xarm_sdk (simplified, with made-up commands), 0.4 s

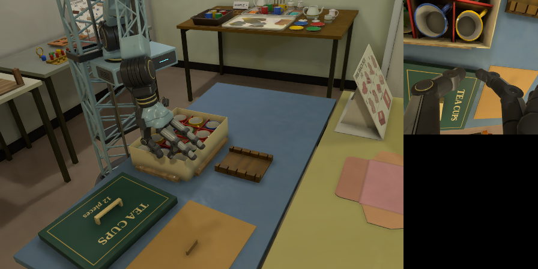R 664 -258 140, 15 6 -99, 92 35 16, 17, tips 0 -21 176, 30 124 157, 0 19 178, -30 125 157. Base. Camera 1446 -778 767, -64 56 -52, 69 72 -8
arm.set_servo_cartesian([663.6, -258.0, 139.9, 170.8, -0.2, 110.8])
arm.set_gripper_position(96)
arm.move_thumb(0.0, -21.4, 175.9)
arm.move_index(30.3, 124.4, 157.0)
arm.move_middle(0.0, 19.1, 178.1)
arm.move_ring(-30.3, 124.9, 156.7)
base.move(0.0, 0.0, 0.0)

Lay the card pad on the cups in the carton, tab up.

arm.set_servo_cartesian([756.1, -306.6, 140.5, 172.0, -0.1, 108.0])
arm.set_gripper_position(101)
arm.move_thumb(0.0, -22.0, 175.9)
arm.move_index(30.3, 123.8, 157.8)
arm.move_middle(0.0, 19.4, 178.1)
arm.move_ring(-30.3, 124.3, 156.4)
